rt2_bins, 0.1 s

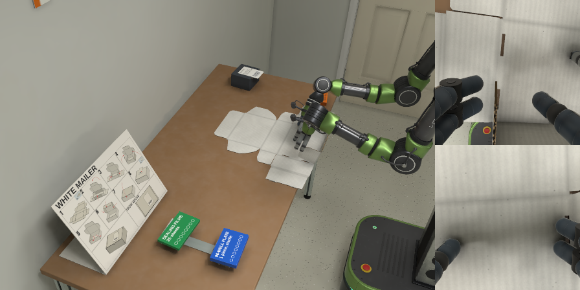R 591 -58 801, 27 -3 -96, 1 -100 4, 89, tips 0 -54 145, 12 53 147, -12 52 146. L 541 110 874, 23 -8 -97, -1 -100 9, 46, tips 0 33 145, 12 -31 147, -12 -31 147. Base. Camera 285 1591 2063, 30 -71 -63, -92 -39 0

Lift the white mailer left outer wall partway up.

0 128 128 128 128 128 128 71 128 128 128 128 128 128 128 128 128 121 145 131 117 122 129 163 128 128 128 128 128 128 128 128 128 128 128 128
